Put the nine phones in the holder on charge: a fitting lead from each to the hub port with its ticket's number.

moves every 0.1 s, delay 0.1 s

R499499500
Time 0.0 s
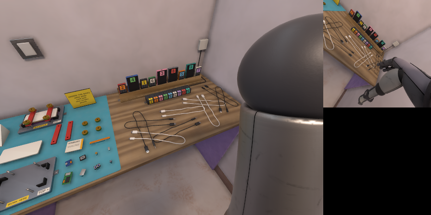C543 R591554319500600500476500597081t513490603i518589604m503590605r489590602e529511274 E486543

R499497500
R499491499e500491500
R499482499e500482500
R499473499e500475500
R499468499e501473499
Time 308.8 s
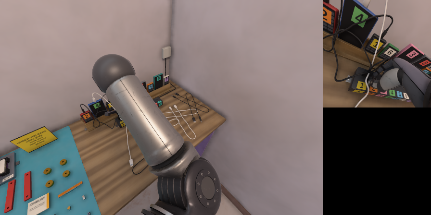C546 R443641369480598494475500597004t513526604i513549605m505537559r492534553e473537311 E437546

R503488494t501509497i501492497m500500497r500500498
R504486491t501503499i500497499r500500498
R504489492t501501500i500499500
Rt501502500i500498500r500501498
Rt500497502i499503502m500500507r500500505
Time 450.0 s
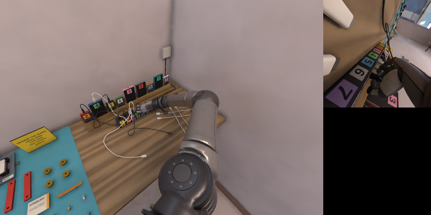C546 R465644388438548563427495432012t514522590i514557591m505536562r492534555e540575328 E437546

R520488472499502500500t500502499i500498499
R519490468498506498500t500502500i500497500
R514495463496514493500t500501499i500498499
R509499459493522488500t501505498i501495498m500500498r500500498e532482476
R504503458491526483500t500499500i500499500m500501500r500500501
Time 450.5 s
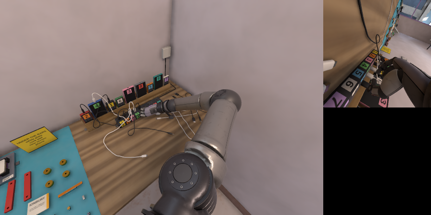C546 R473641376448552568420497441008t514525590i515554591m505536562r492534555e555568320 E437546

R501506457489525478500t500503500i500497500m500500499r500500499
R497506456488522474500t500498502i499502502m500500501r500500501
R494504455486519471500t500499501
R491497450484512467500
R488490444481505465500i500501500
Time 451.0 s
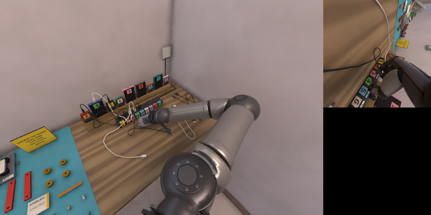C546 R474643357495574567407521470007t514525590i515553592m505536562r492534555e558570317 E437546

R486480441477495467500
R485470443472489471500
R484461450465488478500
R483455456458491484500
R483455463455496492500
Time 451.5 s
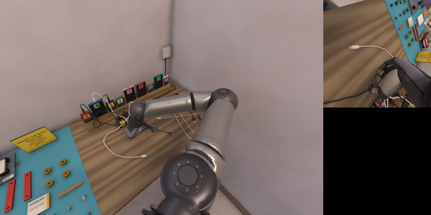C546 R470633333527590535425542449008t514525590i515554592m505536562r492534555e544571327 E437546

R484458470456501498500
R486468477464504503500
R490478483475506505500
R494489490486504504500
hold
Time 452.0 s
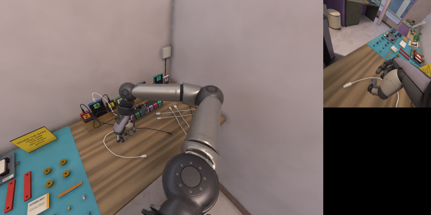C546 R464618319528595483425510435008t514525590i515554592m505536562r492534555e540571329 E437546

R499499498498501501500
hold
hold
hold
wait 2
R500500499
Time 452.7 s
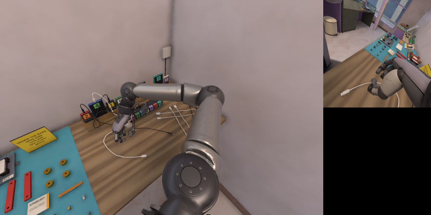C546 R464618319526594479424507436008t514525590i515554592m505536562r492534555e540571329 E437546

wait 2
R486500499
R473500500
R467500500
R470500500
R481499500
